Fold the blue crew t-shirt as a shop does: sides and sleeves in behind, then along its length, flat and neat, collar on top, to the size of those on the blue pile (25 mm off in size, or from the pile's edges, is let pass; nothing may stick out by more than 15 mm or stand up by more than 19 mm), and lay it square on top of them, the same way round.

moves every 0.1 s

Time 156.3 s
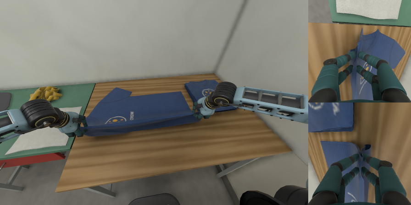C545 R560610348495592538513539409000t519494631i519510631m481509632r481493631e619543277 L413610326495592539487461591002t518504630i519485630m481480629r481497628e374542243

R502514488 L502515488
R502515487 L502515487502500500500
R502516486502500500500 L502515486
R502516484 L502516485502500500500
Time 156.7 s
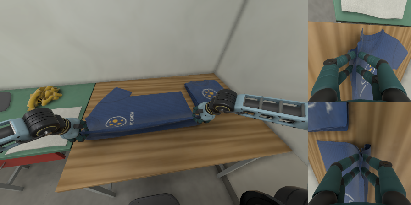C545 R561615344494591540513541410000t519494631i519510631m481509632r481493631e621545275 L414615323494591540487459590002t518504630i519485630m481480629r481497628e374545240

R503517483502500500500 L502517483502500500500
R503517481502500501500 L503518481502500500500
R503518480502500501500 L503518480502500500500
R503517479502500500500 L503517479502500500500
